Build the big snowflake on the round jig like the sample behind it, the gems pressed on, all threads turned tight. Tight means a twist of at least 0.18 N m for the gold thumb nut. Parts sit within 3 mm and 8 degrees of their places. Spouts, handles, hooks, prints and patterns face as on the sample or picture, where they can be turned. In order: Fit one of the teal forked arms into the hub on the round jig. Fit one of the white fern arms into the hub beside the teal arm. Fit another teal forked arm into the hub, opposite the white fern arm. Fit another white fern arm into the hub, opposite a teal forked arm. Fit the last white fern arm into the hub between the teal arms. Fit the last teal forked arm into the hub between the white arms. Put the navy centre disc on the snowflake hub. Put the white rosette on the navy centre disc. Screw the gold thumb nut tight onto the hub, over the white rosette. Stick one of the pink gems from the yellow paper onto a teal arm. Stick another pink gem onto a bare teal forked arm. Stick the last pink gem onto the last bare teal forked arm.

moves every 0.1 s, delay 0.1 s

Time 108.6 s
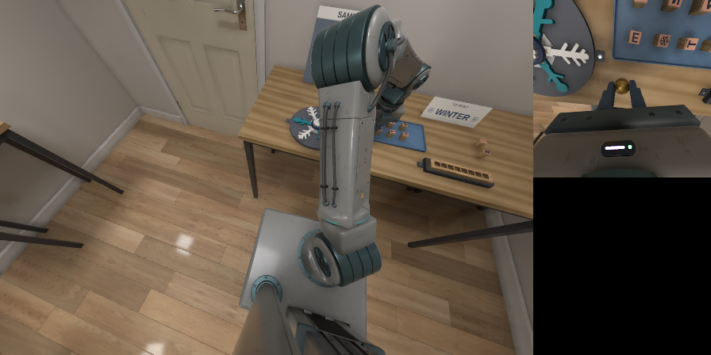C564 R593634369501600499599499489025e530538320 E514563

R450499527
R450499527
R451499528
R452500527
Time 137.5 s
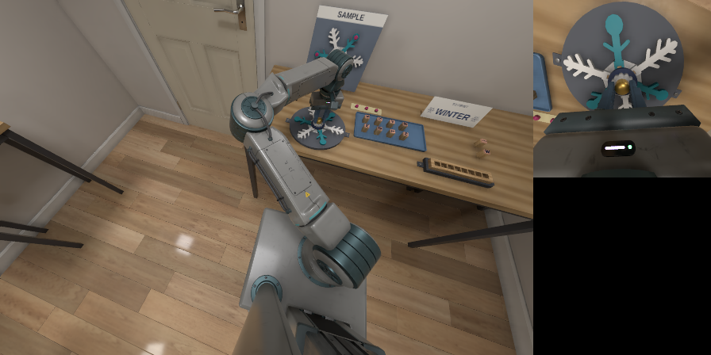C564 R557641388501600499400501495025e491579330 E514563

hold
hold
hold
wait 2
R501490500
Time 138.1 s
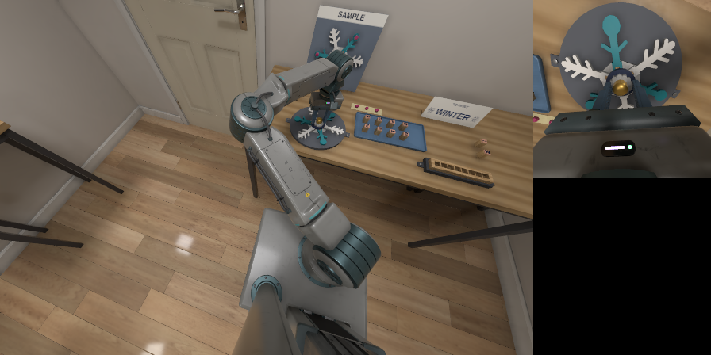C564 R557642388500600499400500495037e491579330 E514563

R501481498499500500527
R503476491495498499500
R505478484490495498500
R507485478487494498500
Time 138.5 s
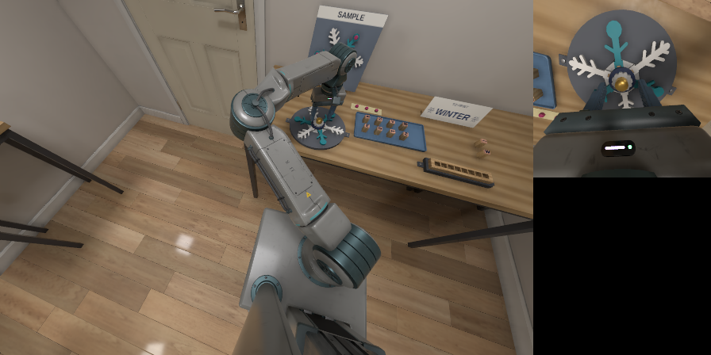C564 R557634386501600494400501493064e493575329 E514563

R508494475485493498500
R508499474485493498500
R508501473485492497500
R508504474485493498500
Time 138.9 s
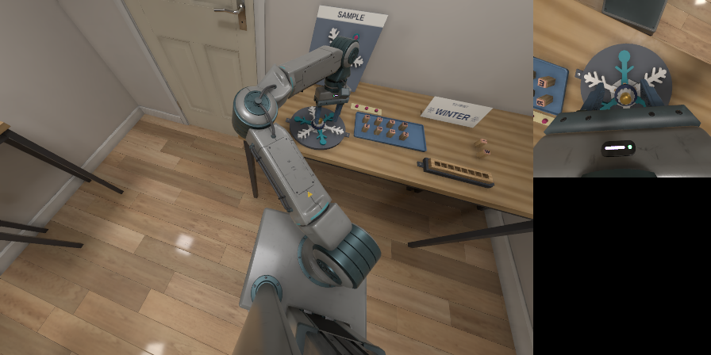C564 R560631375506597474401501483064e493576330 E514563

R507508477486493498500e497515504
R506514485490495498500
R502517491495497499500
R501512497498499500500
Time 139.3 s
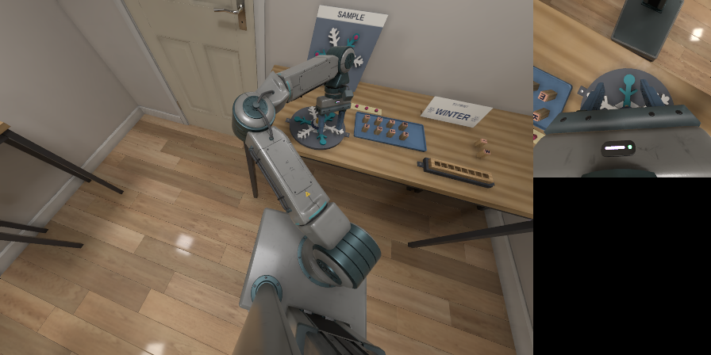C564 R563635368511591460403500475064e492580331 E514563

hold
hold
hold
R501506496
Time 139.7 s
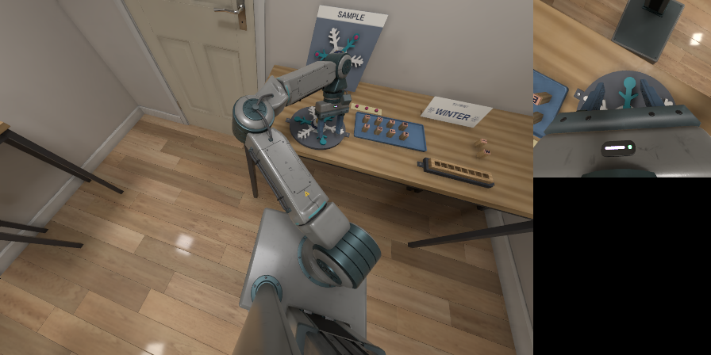C564 R563638367511590458403500474064e492582331 E514563

R502513493
R502516492
R501515494
R501513496
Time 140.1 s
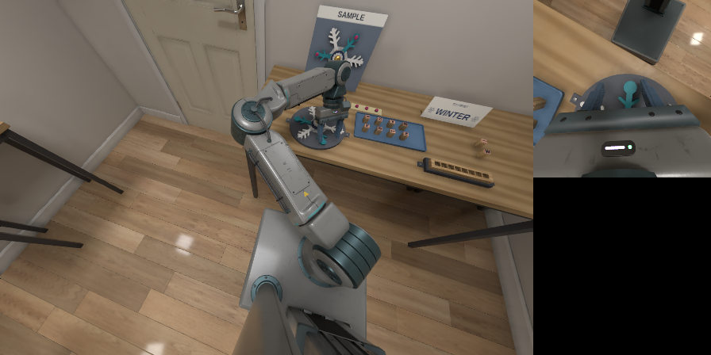C564 R564643364511590459403500474064e490584331 E514563

R500511498
R500506499
hold
hold
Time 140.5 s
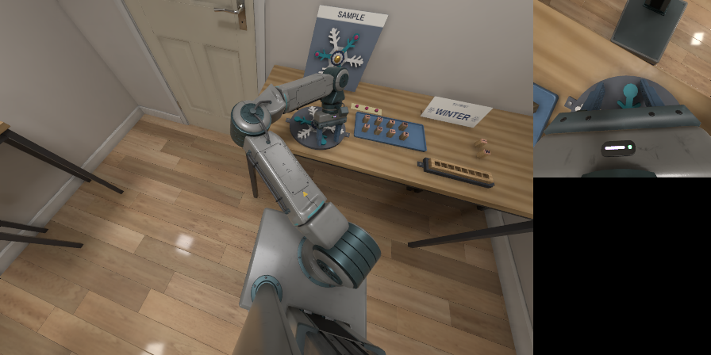C564 R564646363511590458403500474064e490585331 E514563

R500500500500500500460
R500500500500500500460
R500500500500500500460
R504500502501500500474
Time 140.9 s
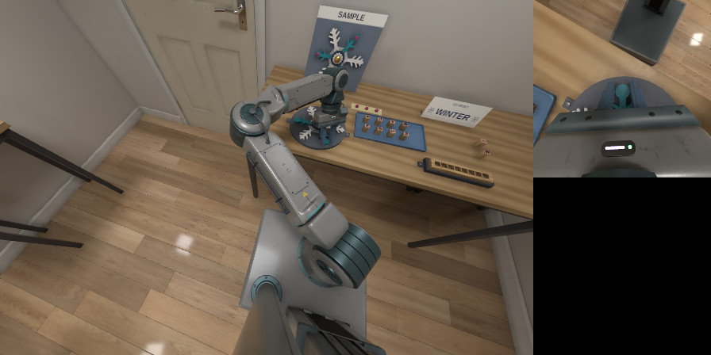C564 R563646363511590458403500474025e490585331 E514563

R503500502
R504500502
R504500502500501499500
hold
hold
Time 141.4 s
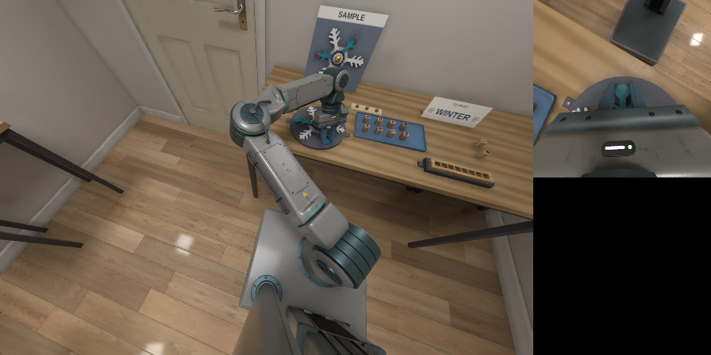C564 R564646363511590458404499474025e490585331 E514563

R503500502501501499511
hold
hold
hold
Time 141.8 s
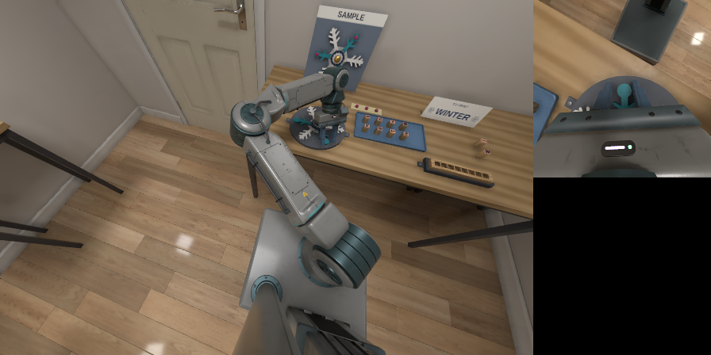C564 R564646363511590459403500474036e490585331 E514563

R500500500
R499500500
hold
hold
hold
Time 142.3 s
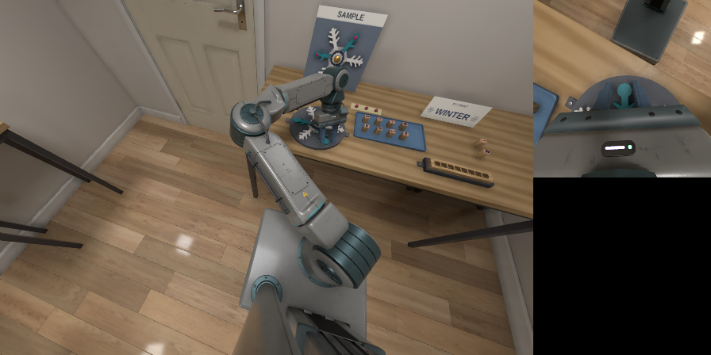C564 R564646364511590459403501475036e490585331 E514563

R500489500
R502478501500499500496
R508469506499495500500
R516469511498490499500
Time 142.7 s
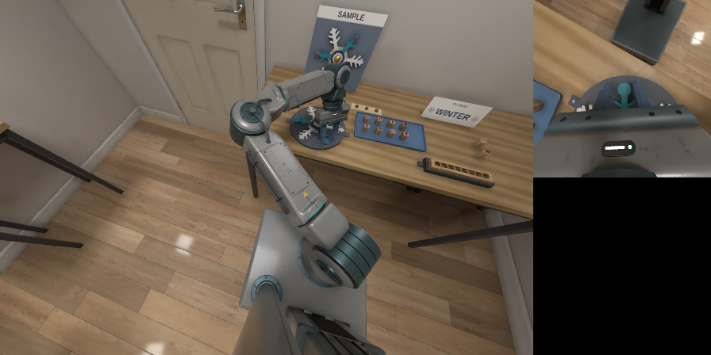C564 R564640364512590459404501473032e491581331 E514563

R523480517498486498500
R527492521498483497500
R529500523498482496500
R529500523498481496500
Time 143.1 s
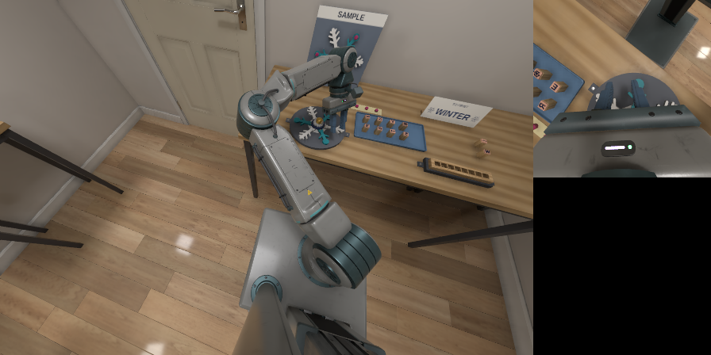C564 R574633371523589460411502454032e497580335 E514563

R529500523498481497500
R529500523498481497500
R529500524498481497500
R528500524498481496500
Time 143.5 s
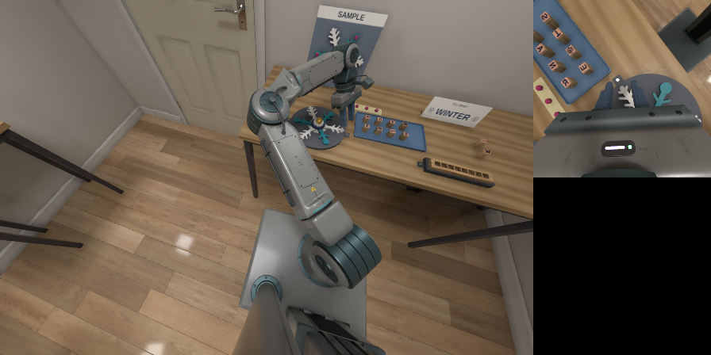C564 R586634381537586465427504431032e503582339 E514563

R528500524498481496500
R528500524498481497500
R528499524498482497500
R528499524498481497500
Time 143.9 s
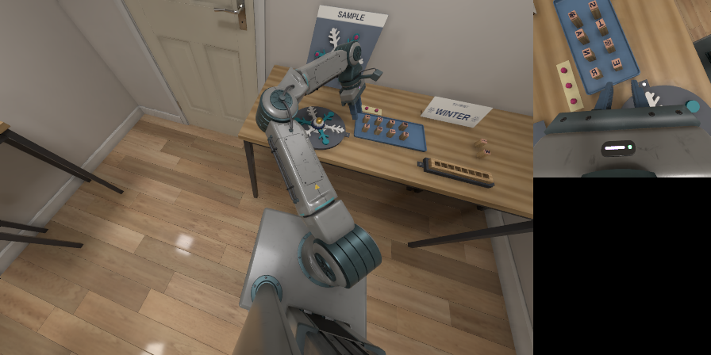C564 R598634391549583474449504414032e510583342 E514563

R528499524498481497500
R528500524499481497500
R528500525499481496500
R527500525498481496500
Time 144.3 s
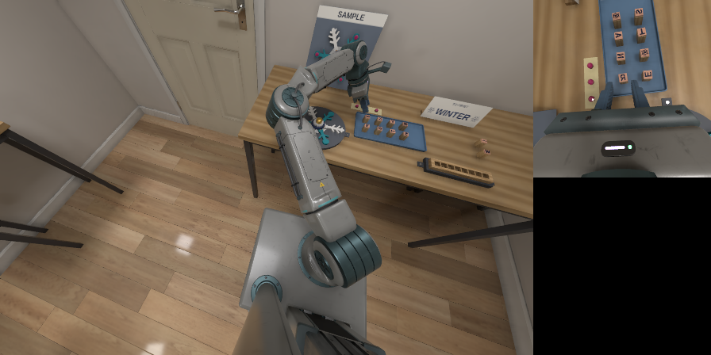C564 R609634401558580486474503404032e516584345 E514563

R526502524498482497500
R525504522498483497500
R518509516499487498500
R511514511500492499500
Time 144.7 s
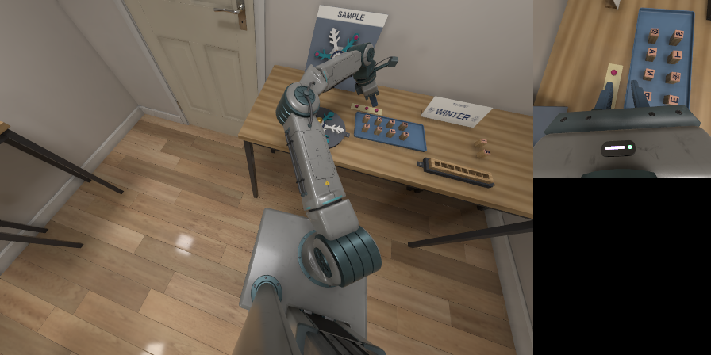C564 R619634410563578498496500400032e522584347 E514563

R505511505500496499500
hold
hold
hold
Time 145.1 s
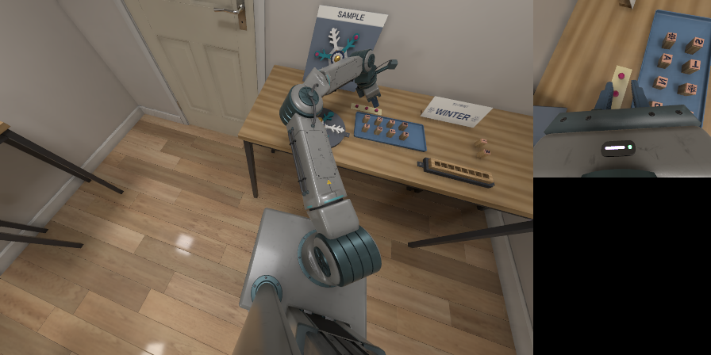C564 R622638413564577502504500400032e524586347 E514563

R509507501
R517514502
R523519502500499500500
R521518502
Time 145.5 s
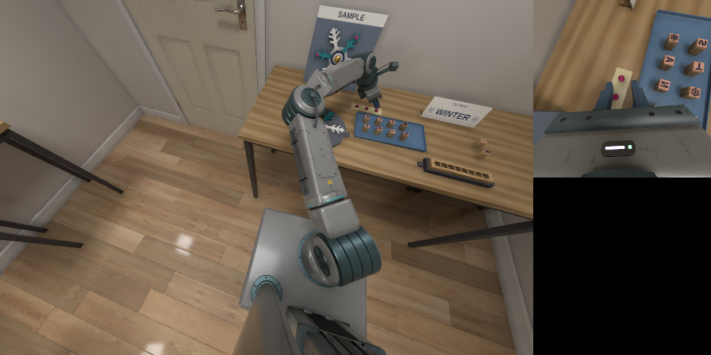C564 R626641413564577502504500400032e527588349 E514563

R515516501
R508513501
R502507501
hold
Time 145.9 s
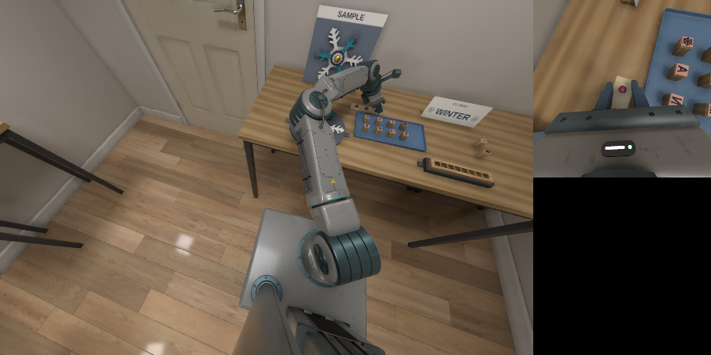C564 R632648414564577503505500400032e532592350 E514563

hold
R500500500500500500468
hold
hold
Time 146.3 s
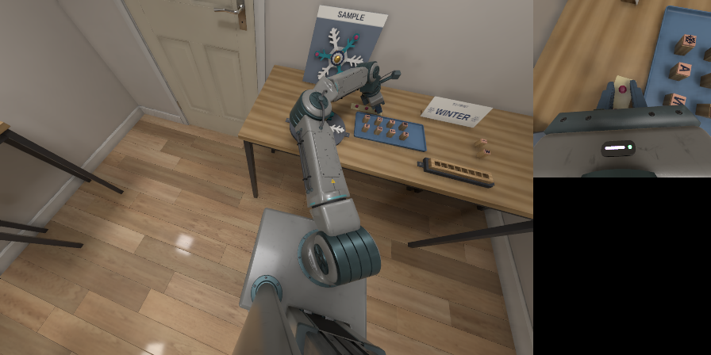C564 R632649414564577503505500400015e532592350 E514563

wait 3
R500490500
R500478500
R498464498501499500500
R493459495500497500500
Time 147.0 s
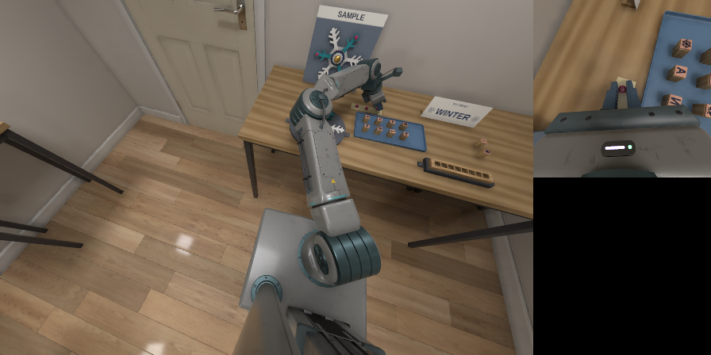C564 R632643414564577503505500400014e532588349 E514563

R480467486500493500500
R467481477500489500500
R459493472500487500500
R458498470499486500500
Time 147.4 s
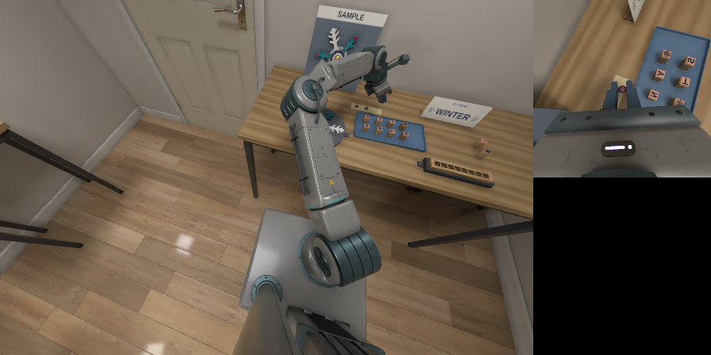C564 R622631407563577512517501402014e517574341 E514563

R458501470499485500500
R457501469500485500500
R457500469500486500500e477456458
R457500470499486501500e484457456
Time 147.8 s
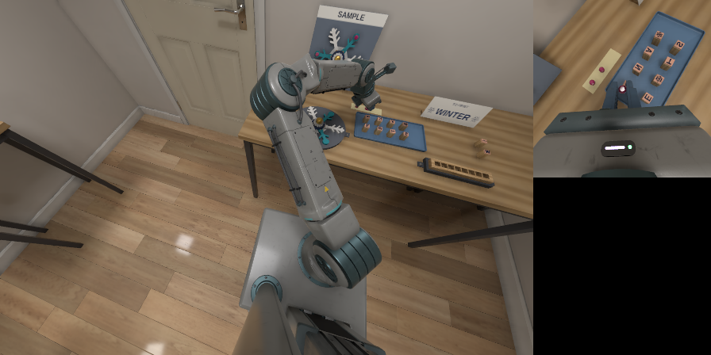C564 R604631395560576525538501408014e503557325 E514563

R458500470499486501500e489459455
R458501470499485500500
R457500470500485500500
R457500470500486500500
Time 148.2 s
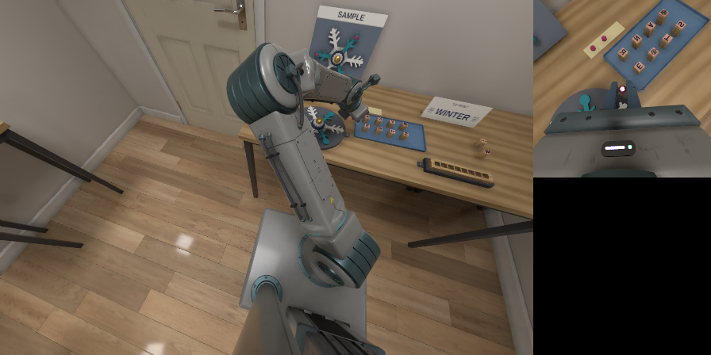C564 R589631384554577535555500416014e500544311 E514563

R458502471500486500500
R460504472500486500500
R467510477499489501500
R475516483499492501500
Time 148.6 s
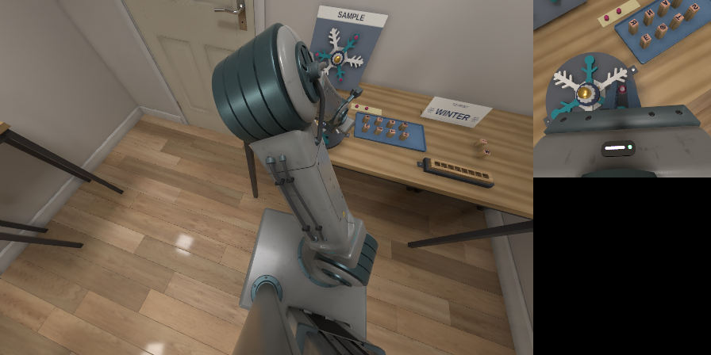C564 R569632370544576547572500431014e503529289 E514563

R485520491500495500500
R494519495
R498513499
hold
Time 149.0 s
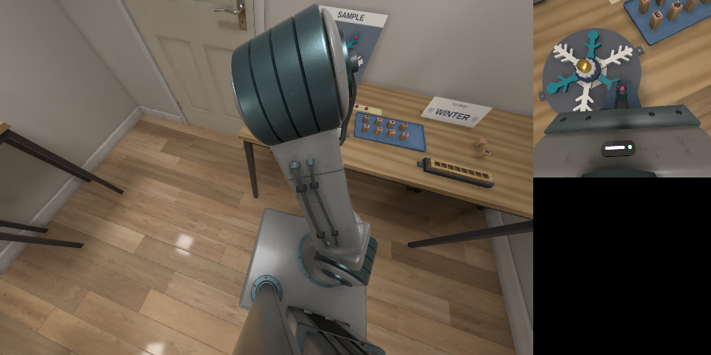C564 R564639366542577549576500436014e508527289 E514563

hold
hold
R500504500500499500500
R500508500499499500500
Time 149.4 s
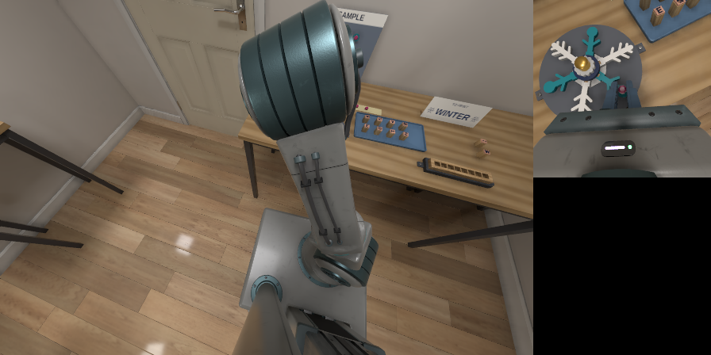C564 R563640367541577549576500436014e509527291 E514563

R501508500
R500506500
R500505500
R501504500
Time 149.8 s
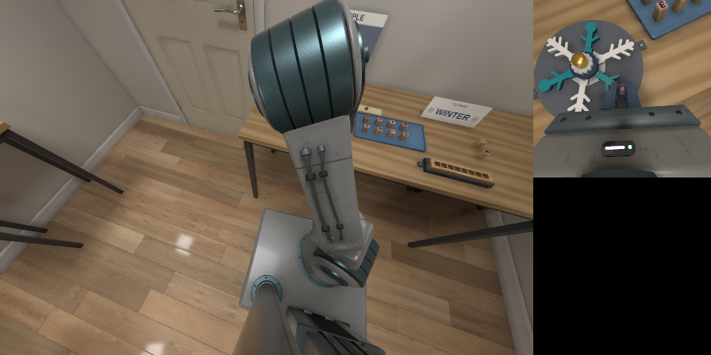C564 R563643367541577549577499436014e511527294 E514563

R500503500
hold
hold
R500503500499500500512
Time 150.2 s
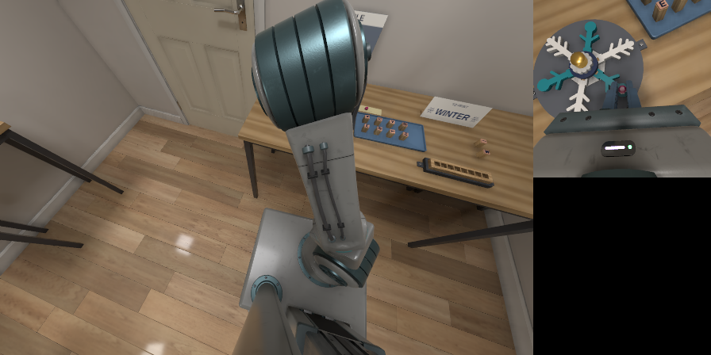C564 R563644367541577549577500436014e511527294 E514563

hold
hold
hold
hold
hold
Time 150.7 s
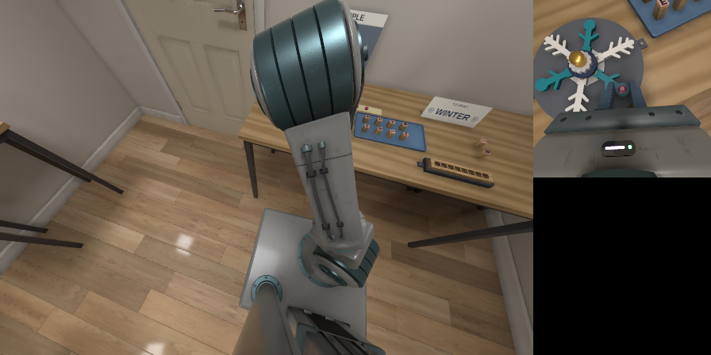C564 R563644367541577548577499436026e511528294 E514563

R500489500
R503479502500500500506
R512473510
R524476520
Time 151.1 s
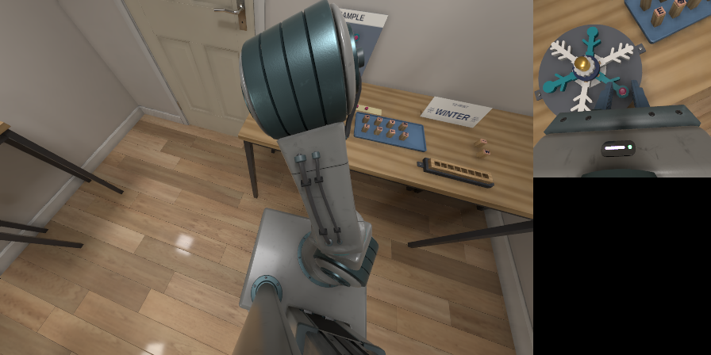C564 R565637368541577549577499436032e509527290 E514563

R534485529
R539494534501501500500
R541499536
R541499536
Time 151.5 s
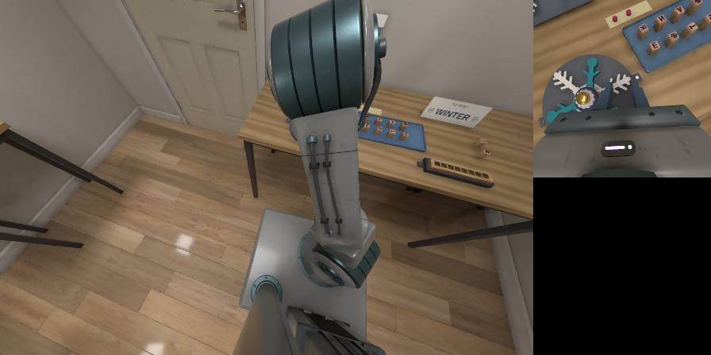C564 R580634381541577548576500435032e519528300 E514563

R540499535500501500500
R540500535
R540500536
R541500536
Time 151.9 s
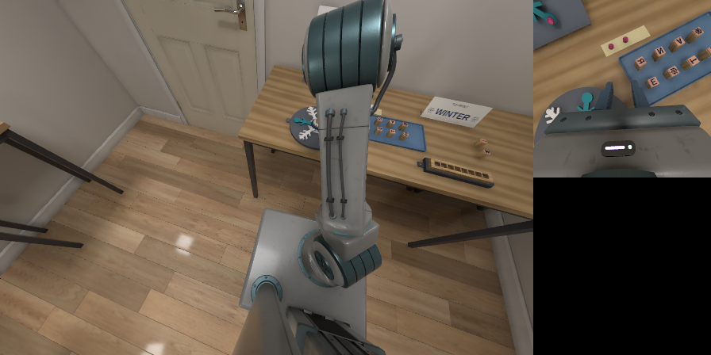C564 R595634394542577548576499435032e527532311 E514563

R539502534
R536505531501501500500
R526510523
R514514514
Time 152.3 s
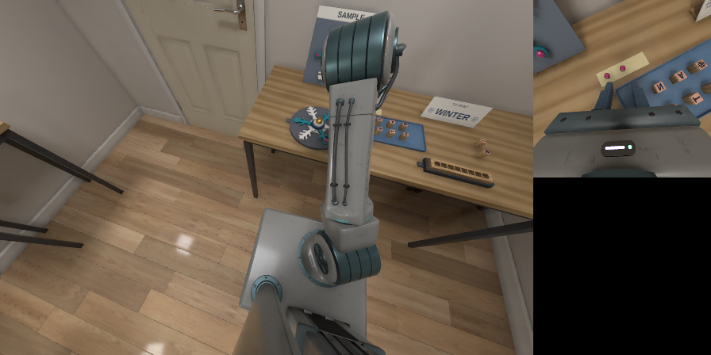C564 R612636409542577548575500434032e539542325 E514563

R505510505500500500500
R502504501
hold
hold
R503504505
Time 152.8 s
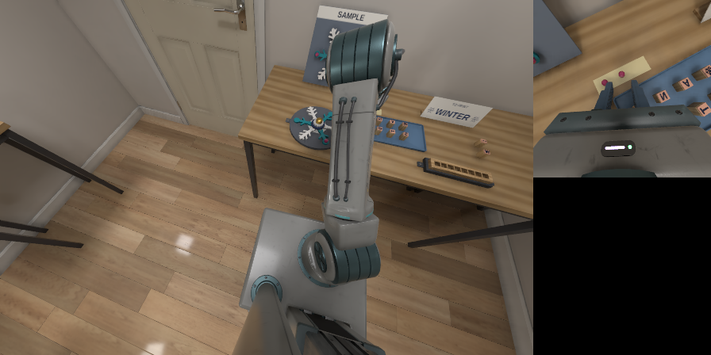C564 R613639410542577547575500434032e541544327 E514563

R508508510
R512513515
R513515516
R511514514
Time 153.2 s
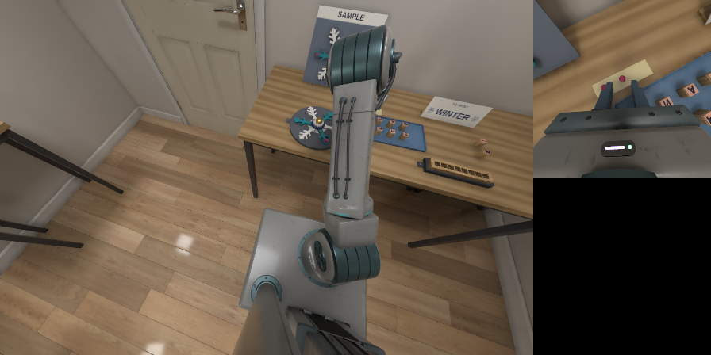C564 R617643415542578547575500434032e544550332 E514563

R509512510
R505510506501500500500
R503509503
R501505501
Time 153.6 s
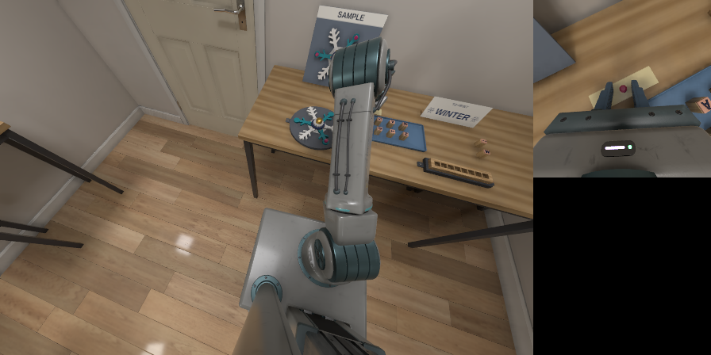C564 R620648419542577548575500434032e547554335 E514563

hold
R500500500
R501500500500500500468
hold
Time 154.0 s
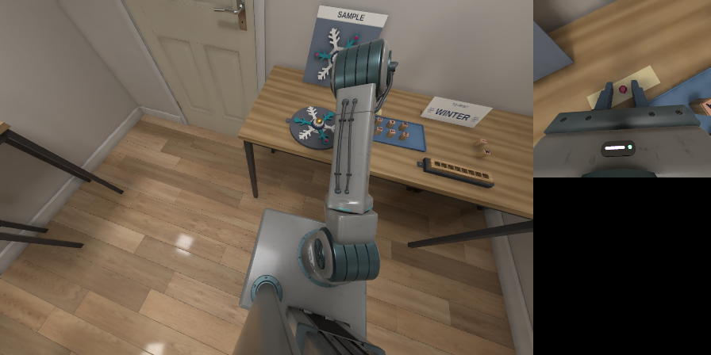C564 R620649419542577548575501434032e547554336 E514563

hold
hold
hold
hold
R500490500e498495497
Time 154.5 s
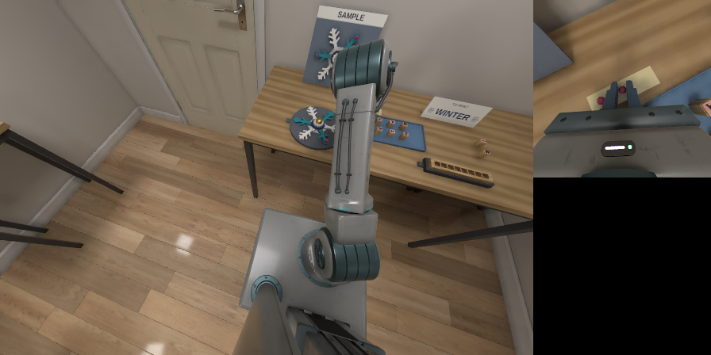C564 R620649419542577548575501434014e548554336 E514563

R499479500e495491494
R498466499e489487491
R494461498e484486488
R480467494e476484485
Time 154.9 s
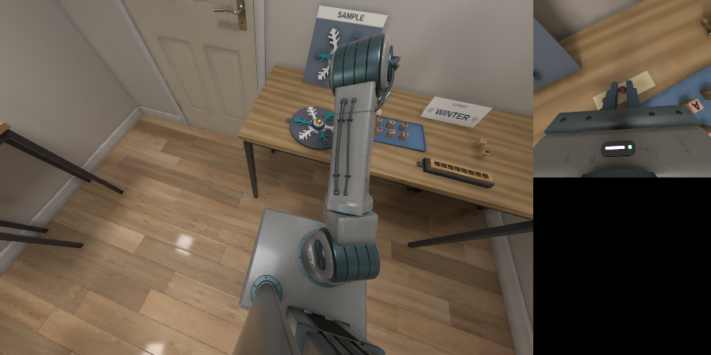C564 R619637419542577548575501434014e544549332 E514563

R464480490e469484483
R455491488500499500500e465485483
R453497486e465488483
R452500485500499500500
